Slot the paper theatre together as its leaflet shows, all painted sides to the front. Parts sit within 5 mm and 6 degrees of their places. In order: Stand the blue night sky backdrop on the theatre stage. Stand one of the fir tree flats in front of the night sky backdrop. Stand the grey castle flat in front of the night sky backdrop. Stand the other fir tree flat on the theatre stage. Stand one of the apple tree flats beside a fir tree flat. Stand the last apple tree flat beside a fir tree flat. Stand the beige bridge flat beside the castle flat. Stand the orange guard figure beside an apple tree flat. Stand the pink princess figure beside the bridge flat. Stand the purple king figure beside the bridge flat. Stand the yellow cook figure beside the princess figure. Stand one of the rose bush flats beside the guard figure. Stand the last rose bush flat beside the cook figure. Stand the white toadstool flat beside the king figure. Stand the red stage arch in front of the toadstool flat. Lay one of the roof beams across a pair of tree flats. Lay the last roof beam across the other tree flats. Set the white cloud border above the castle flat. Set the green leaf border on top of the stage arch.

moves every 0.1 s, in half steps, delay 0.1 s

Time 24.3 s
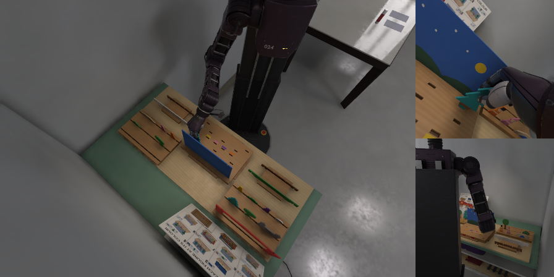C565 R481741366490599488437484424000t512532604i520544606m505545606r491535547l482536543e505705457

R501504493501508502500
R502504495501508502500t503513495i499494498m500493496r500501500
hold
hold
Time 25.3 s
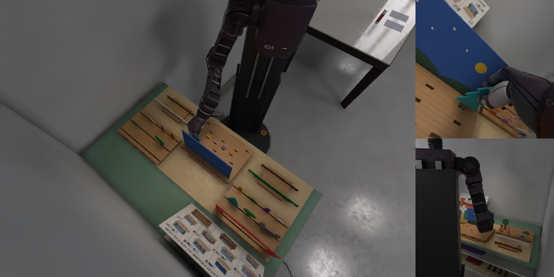C565 R481742366489599489434484426000t513532604i521544606m506544605r491536547l482536543e507706455

hold
R503506498
R503508498
R502508499495500503500
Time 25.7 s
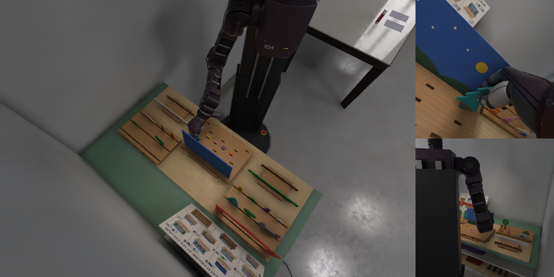C565 R481743365489599489434484426000t513532604i521544606m506544605r491536547l482536543e508706455

R499506498490498506500
R498506501489498509500
R498506501489498509500
R500508500488498507500
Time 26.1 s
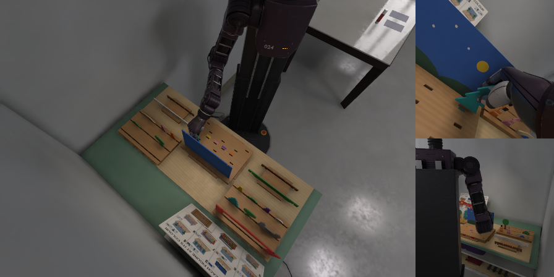C565 R481744365485597483436477427000t513533604i521544606m506545605r491536547l482536543e509706457

R500508500490496506500
R502508499
R502508499
hold
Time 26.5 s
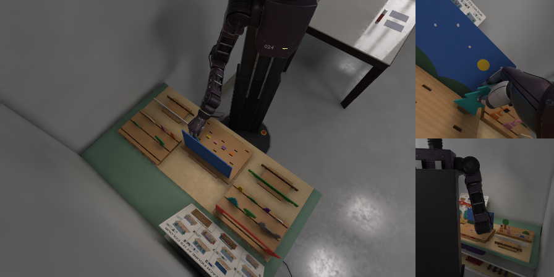C565 R480746365482596477438471427000t513533604i521544606m506545605r491536547l482536543e511706459

hold
hold
hold
R499500498
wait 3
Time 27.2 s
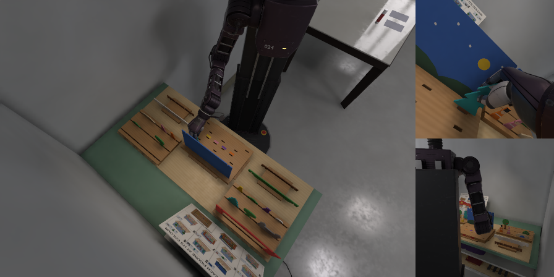C565 R480746365482596477438471427000t513533604i521544606m506545605r491536547l482536543e511706459

Rt501507498i499496499m499496498
R502498499t500501500i500499500m500499500
Rt500498500i500502500m500502500
R503498501t500496500i501506501m500504500
R504496502t500494499i499508499m500508499r500500501l500500501
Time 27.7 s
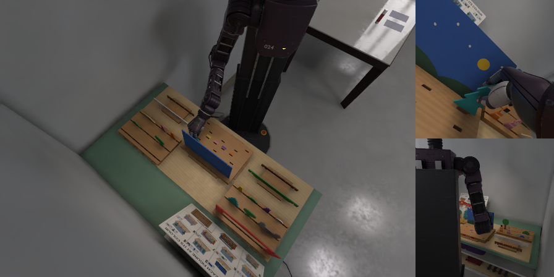C565 R480746365482596477438471427004t513530605i521547606m506547606r491536547l482536543e511706460

R505492502i499508499m500506499r500500503l500498504
R504478500t500498500i499503499m499503500r500499503l500499503
R502462499r500498505l501498504
R502442499r500499503l500500502
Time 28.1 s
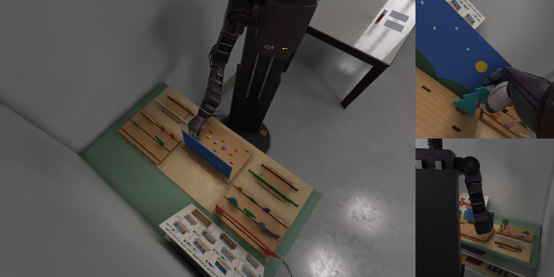C565 R480742366482596477438471427014t513526604i521553606m505552605r491535551l482534546e510705460

R503428501t500501500i499499500r500500503
R507428505r500500502l500500501e481496504
R511436512t500498500i500502500m500502500l500500501e485496506
R514454513r500500501e493496508
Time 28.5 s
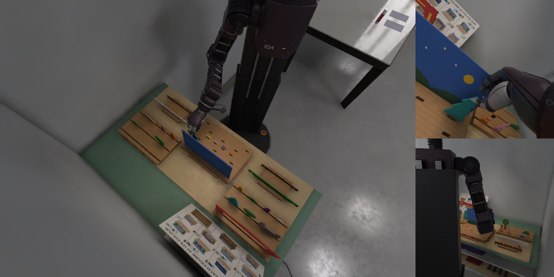C565 R481728367482596477438471427014t513526604i520553606m505552605r492534554l481534548e507705461

R511470512r500500501l500500501e499498507
R508486507e500498504
Rl501500501e499500503
Rr500499501
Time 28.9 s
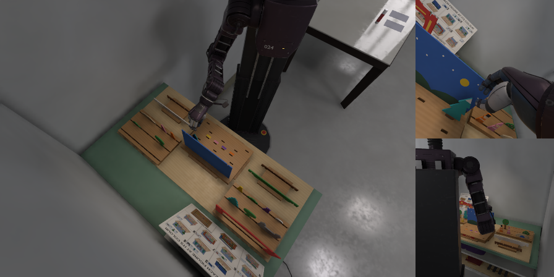C565 R483724369482596477438471427017t513524604i520554606m505554605r492534555l481534549e507704462

Rl501499501
hold
B501502500
B505508500
B511518500
B516527501
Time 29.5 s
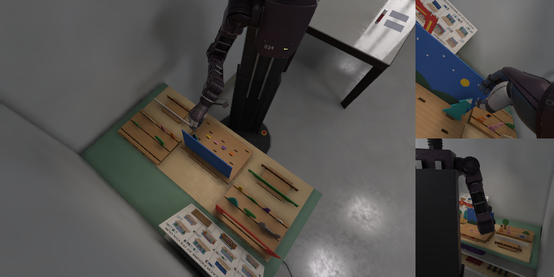C565 R484724368483596477438471427017t513524604i520554606m505554605r492533556l482533550e510704459

B521536501
B526543501
B529549501
B532554501
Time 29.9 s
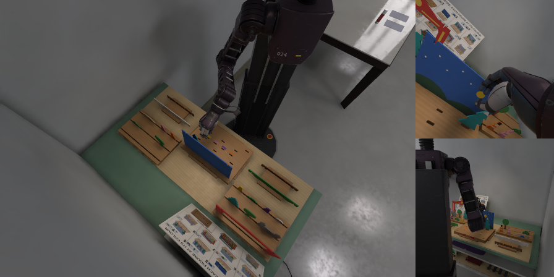C565 R500724355482596477438471427017t513524604i520554606m505554605r492533556l482533550e527704446

B534556501
B536559501
B535558501
B533556501
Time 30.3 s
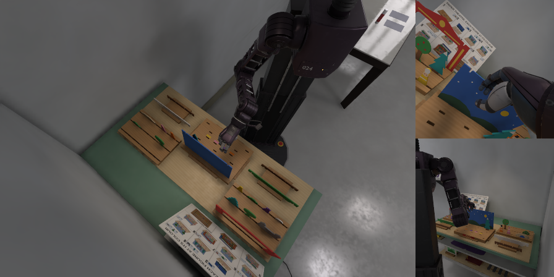C565 R522724337482596477439471427017t513524604i520554606m505554605r492533556l482533550e549704428

B532554501
B529549501
B526543501
B521535501
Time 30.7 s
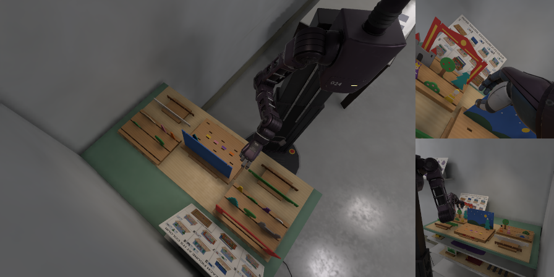C565 R543724320482596477439471426017t513524604i520554606m505554605r492533556l482533550e568704412

B516526500
B510517500
B505508500
hold
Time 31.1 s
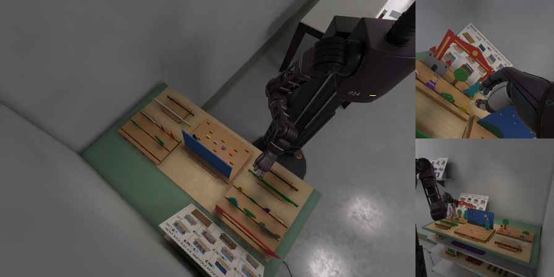C565 R552724312482596477439471426017t513524604i520554606m505554605r492533556l482533550e575704406

hold
hold
hold
hold
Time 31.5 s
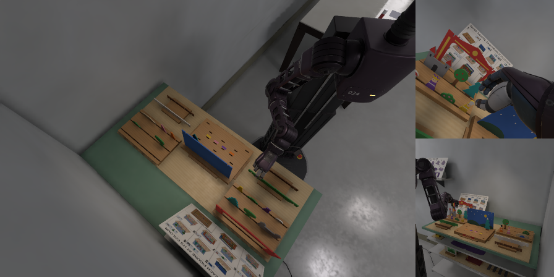C565 R551724313483596477439471426017t513524604i520554606m505554605r492533556l482533550e575704406

R511502478502500499500
R515508457505500497500
R522512430509500495500
R530516412509500492500
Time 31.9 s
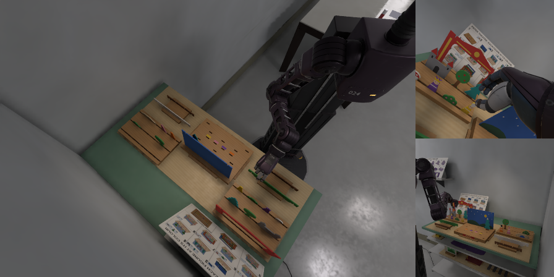C565 R553725308484596479438474426017t513524604i520554606m505554605r492533556l482533550e576707397

R536518397509500492500
R536520392511498491500
R536518392512498493500
R536518392511500491500
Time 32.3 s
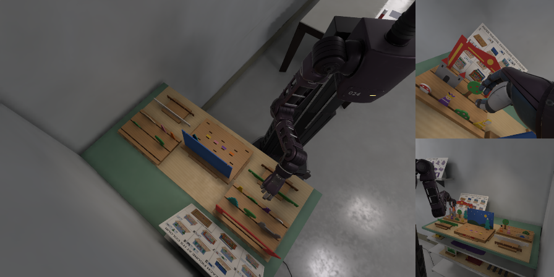C565 R560729287489599486438483424017t513524604i520554606m505554605r492533556l482533550e580708374

R534518393509500492500
R530520398509500492500
R521520412508498493500
R511518427504498495500
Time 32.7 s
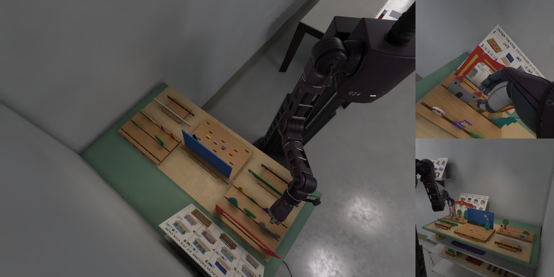C565 R566733267495600494437492423017t513524604i520554606m505554605r492533556l482533550e584702352

R501516449503500498500
R495514466
R494510485
R498504497
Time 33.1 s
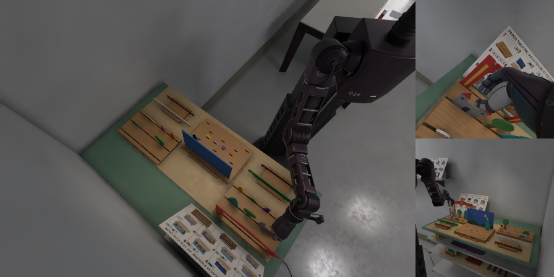C565 R566737257496600497437495422017t513524604i520554606m505554605r492533556l482533550e585698344

hold
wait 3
R502498503
hold
hold
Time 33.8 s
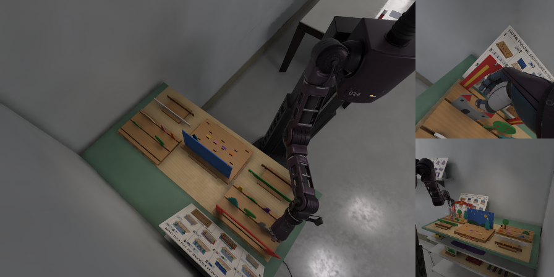C565 R566737257496600496437495422017t513524604i520554606m505554605r492533556l482533550e584698345

hold
R503514501e492500502
R504532502e484500504
R502546503e479498503
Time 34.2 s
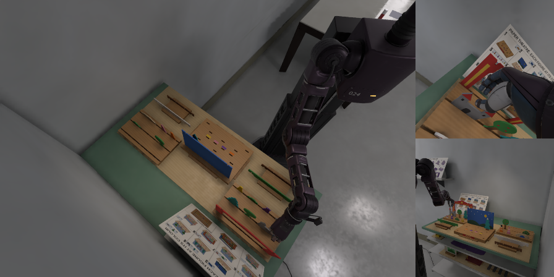C565 R566740257496600496437495423017t513524604i520554606m505554605r492533556l482533550e583698345

R501552502e479496500
R501554502499500498500e482494496
R501550502t500505500i500493500m500495500
R501538502
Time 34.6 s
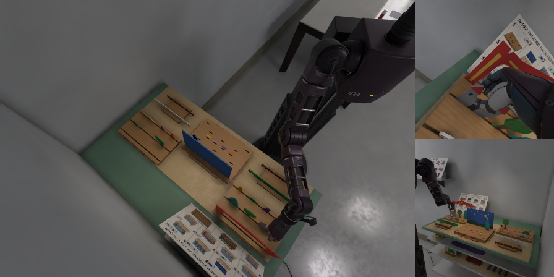C565 R566751257497600496437495423015t513525604i520553606m505553605r492533556l482533550e580697344

R504526502i499493499m500495500
R503512501t500504500i499493499m500494500
R503504501t500504500i500494500m500495500
Rt500504500m500494500
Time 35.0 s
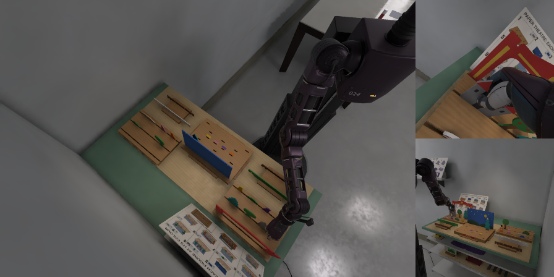C565 R566754257497600496437495423002t513530605i520545606m505546606r492533556l482533550e581697343

Rt500501499i500499499m500499499
Rt500506498i499497498m500498498r500501499l500500499
Rt501511496i498496497m500496497r500500497l500500498
Rt501514495i499496497m500495497
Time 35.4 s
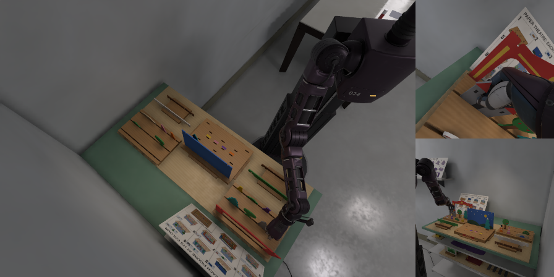C565 R566754257497600496437495423001t513530604i520543606m505544605r492534555l482533549e581697343

Ri498495497m499495498l501500498
Ri498493498r500500498l501501498
Rt501512496i498493498m499494498r500500498
Rr500500498l500500498
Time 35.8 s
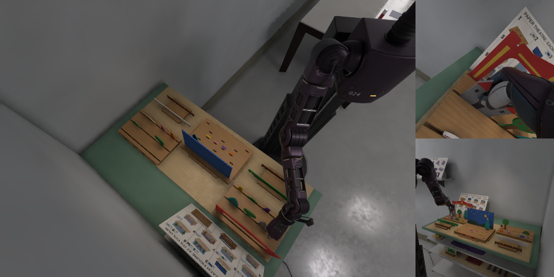C565 R566754257497600496437495423000t513532604i519544606m505544605r492534552l483534547e581697343

R501488502
R501468502r500500498l500500498
R503444501e483502510
R503424501e470498508
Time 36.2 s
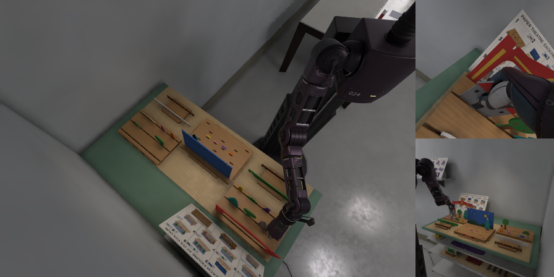C565 R566749257497600496437495423000t512531604i519543606m505544605r492533550l482533545e579697345

R501414506r500501498l500501499e466498510
R496412518e471500514
R489428541498500501500e480512534
R476450571e477524561
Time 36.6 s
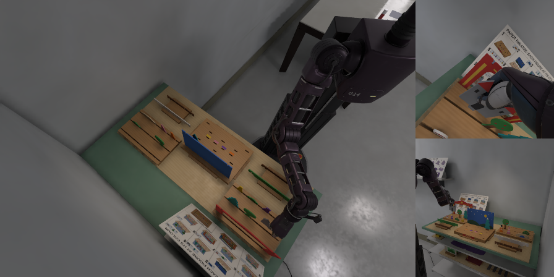C565 R564733260497600495437494423000t512531604i519543606m505544605r492534548l482534544e573698348

R466474595499500503500r500501499l500501499
R461490605499500503500
R460498608499500503500
R462500607498500501500
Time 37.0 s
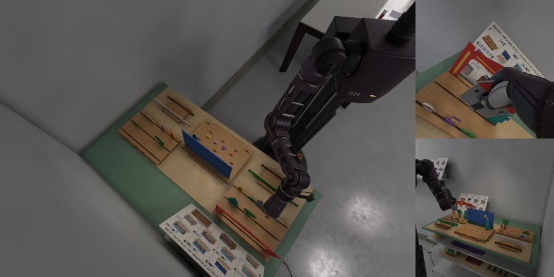C565 R557729280495600494437492423000t512531604i519543606m505544605r492535547l482535543e567703367

R463500608499500503500r499501499
R463500606499500503500
R463500606499500503500e465482612
R462500607498500501500e467472615
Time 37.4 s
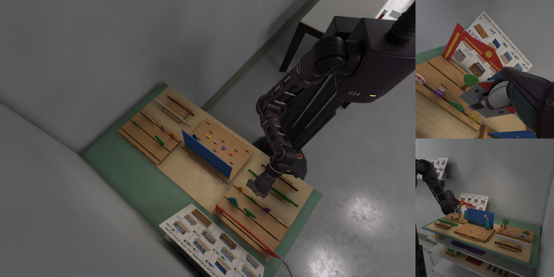C565 R549729301494600493437490423000t512531604i519543606m505544605r491536547l482535543e560702389

R461500605498500501500e474466616
R458502604499500503500e480458615
R451508597498500504500e482452607
R441516591e484446598
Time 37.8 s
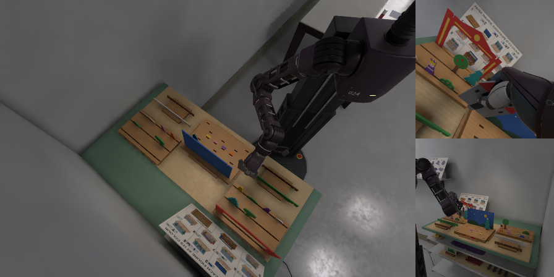C565 R540730322493599491438488423000t512531604i519543606m505544605r491536547l482535543e556694412

R431524581498502501500e487446583
R424530573499502503500e486448565
R421534568
R420534566498500504500
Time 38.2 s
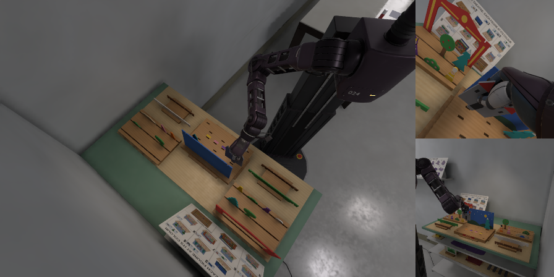C565 R525735337492599490438487423000t512531604i519543606m505544605r491536547l482535543e553684426

R423532559
R428532552
R440530536499500503500
R454528519
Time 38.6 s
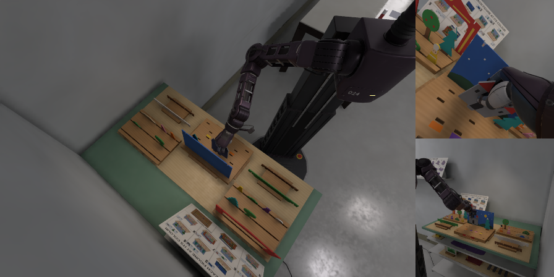C565 R510742348491599488438485423000t512531604i519543606m505544605r491536547l482535543e549677430

R465526504
R476522490
R486516487t502512496m500493496
hold
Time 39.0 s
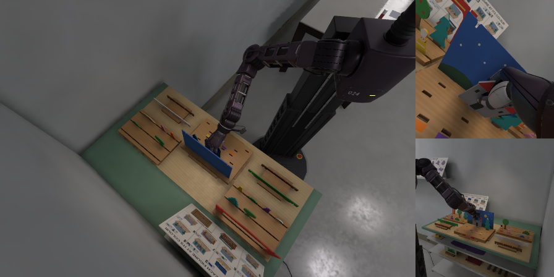C565 R504747348490599488438484423000t513531604i519543606m505544605r491536547l482535543e547678427

hold
hold
hold
hold
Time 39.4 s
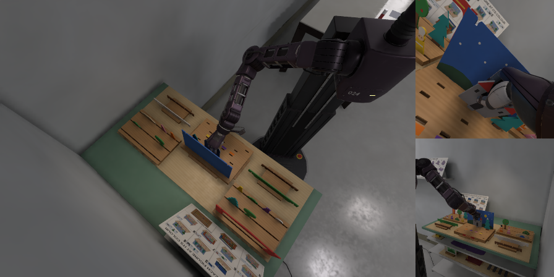C565 R504747348490599488438484423000t513531604i519543606m506543605r491536547l482535543e547678427

R502500496
R502500495
hold
R502500496
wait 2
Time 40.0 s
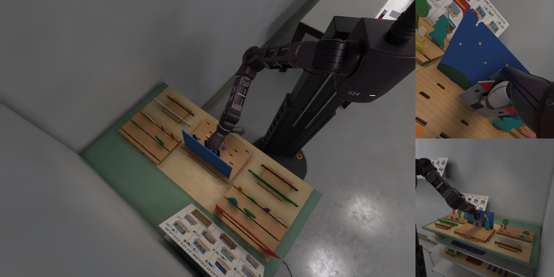C565 R504747347490599488438484423000t513531604i519543606m506543605r491536547l482535543e547678426

R501502497504500507500
R499504494509500511500
R501504493508502509500
hold
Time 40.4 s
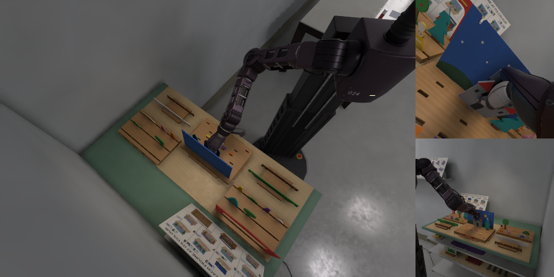C565 R504748347485599492439484423000t513531604i519543606m506543605r491536547l482535543e548681425

R502500499501500502500
hold
hold
hold
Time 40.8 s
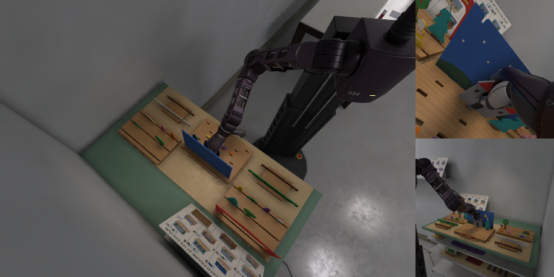C565 R504748347484598492439484423000t513531604i519543606m506543605r491536547l482535543e549681425

hold
R502500496
hold
R502504499
R502506499
R501508497497500502500
R501506497494500506500
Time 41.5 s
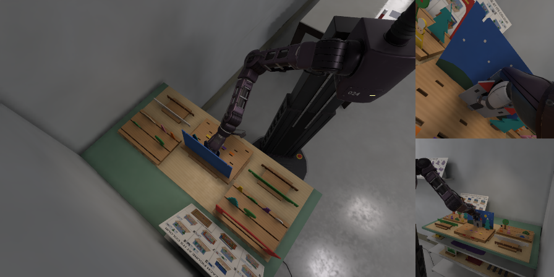C565 R504749347484598492439484423000t513531604i519543606m506543605r491536547l482535543e549682425

R501506497491500508500
R500506496489500509500
R500508496489500509500
R501508497492500509500
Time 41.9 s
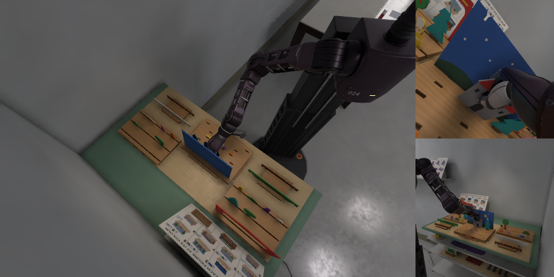C565 R503750346479597485440476424000t513531604i519543606m506543605r491536547l482535543e555686425

R501508497492500507500
R501508497i499495498m498493496
R502508499
hold
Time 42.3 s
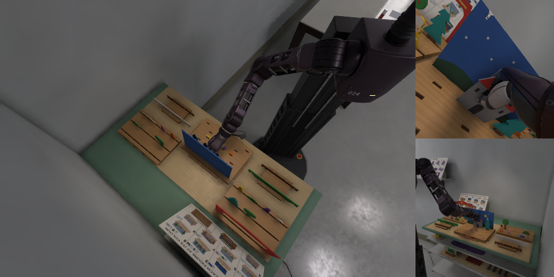C565 R503752346476595481441470425000t513531604i520544606m505543605r491536547l482535543e558689424

R502500499
hold
R501500497
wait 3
Rt502511497m500493496
R501500497501500502500t501505499i500497499m500497498
R500500500t500499500i500501500m500501500
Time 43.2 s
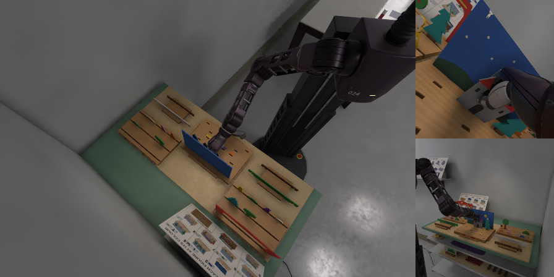C565 R503752346476595482441471425000t513531604i520544606m505544605r491536547l482535543e558689424

Rt500498500i500503500m500502500
R503498501t500496500i500504500m500504500
R504496500t500494500i500509500m500507500r500499502l500499502
R505492502t500496500i500506500r500499503
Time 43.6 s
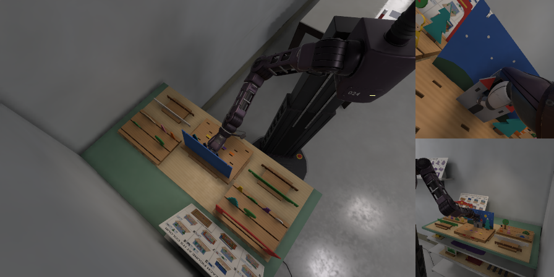C565 R503752346476595482441470425006t513528605i520547606m505547605r491536547l482535543e558689424

R504476500t500499500r500499506l501498505
R502456499t500501500r500500504l500499502
R501432497r500500502l501498503
R502416499r500500502l501499502
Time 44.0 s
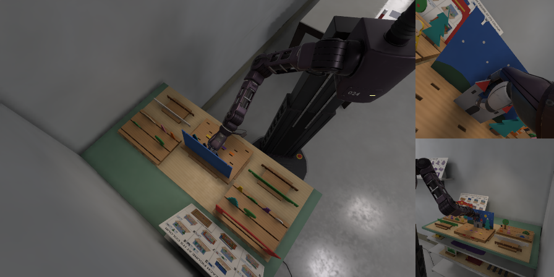C565 R503746346475595482441470425013t513526605i520552606m505552605r491535552l482533547e556685428

R502410499l501499502
R503408494502500499500t500498500i500502500m500502500
R516418475502500496500r500500502l500500501
R531434453504500495500
